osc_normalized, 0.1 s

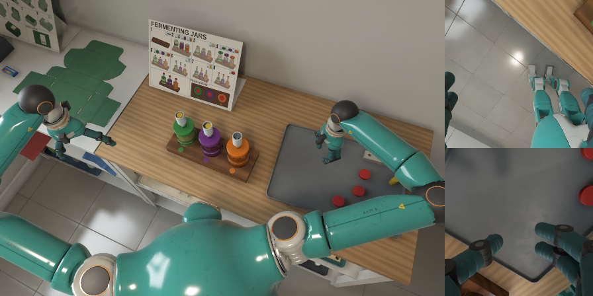R 308 -464 158, 0 2 -100, -99 -16 0, 33, tips 0 -25 146, 12 25 146, -12 24 146. L 397 272 341, 0 0 -100, 0 -100 0, 126, tips 0 75 145, 12 -74 147, -12 -74 147. Base. Camera -80 -97 1088, 46 -3 -89, -19 -98 -7

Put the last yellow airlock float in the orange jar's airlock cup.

[-0.060, -0.131, -0.037, -0.003, 0.003, -0.036, 0.47, 0.000, 0.000, 0.000, 0.000, 0.000, 0.000, 0.000, 0.000, 0.000, 0.000, 0.000, 0.000, 0.000, 0.000, 0.000, -1.00, 0.000, 0.000, 0.000, 0.000, 0.000, 0.000, 0.000, 0.000, 0.000, 0.000, 0.000, 0.000]
